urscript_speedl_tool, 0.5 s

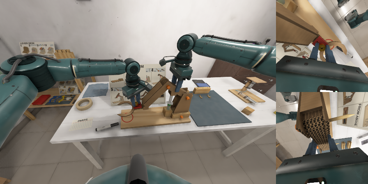R 195 278 396, 2 100 0, -15 0 99, 35. L -11 362 367, 8 100 -1, -77 6 -64, 22. Base. Head 0 38. Camera 516, 0 62 79, 100 0 0

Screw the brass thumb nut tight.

speedl(in_tool([0.000, 0.000, 0.000, 0.00, 0.00, 0.00]), a=5) # right
rq_move(255) # right
speedl(in_tool([-0.003, 0.001, 0.000, -0.04, 0.00, 2.20]), a=5) # left
rq_move(255) # left
set_base([0.000, 0.000, 0.000])
set_head([0.00, 0.00])
